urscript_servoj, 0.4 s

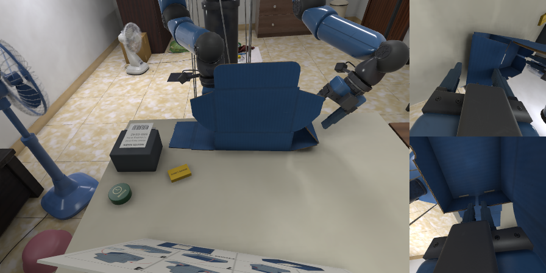R joints -23 17 79 0 -96 -62, 503 -35 874, 1 0 -100, 100 -8 1, 17. L joints 22 24 62 31 -101 -24, 527 271 875, -5 -57 -82, -6 -82 57, 72. Torso joints 769. Base. Camera 1109 -7 1323, -75 -8 -65, -4 100 -8
servoj([-0.4018, 0.2969, 1.3867, -0.0029, -1.6783, -1.0906]) # right
rq_move(208) # right
servoj([0.3778, 0.4170, 1.0831, 0.5484, -1.7694, -0.4160]) # left
rq_move(60) # left
set_torso([0.769])
set_base([0.000, 0.000, 0.0000])

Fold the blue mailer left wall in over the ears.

servoj([-0.3984, 0.3042, 1.3376, -0.0012, -1.6481, -1.0956]) # right
rq_move(204) # right
servoj([0.3516, 0.4123, 1.0108, 0.6998, -1.7419, -0.4136]) # left
rq_move(78) # left
set_torso([0.768])
set_base([0.000, 0.000, 0.0004])
